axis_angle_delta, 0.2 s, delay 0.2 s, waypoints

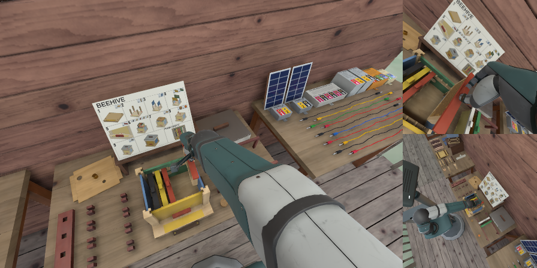R 39 564 325, 2 0 -100, -4 100 0, 9, tips 18 28 124, 16 60 125, 6 45 63. Base. Head 70 53. Camera -35 243 873, 21 57 -79, 94 -35 0

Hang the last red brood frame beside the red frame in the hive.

position: 0.1 0.0 0.0; rotation: 0.01 0.85 0.52 0.1; gripper: 0.0; thumb: 0.1 1.6 -0.4; index: 0.3 -1.6 -0.6; middle: 0.0 -0.1 0.0
base: -9.2 0.0 0.0
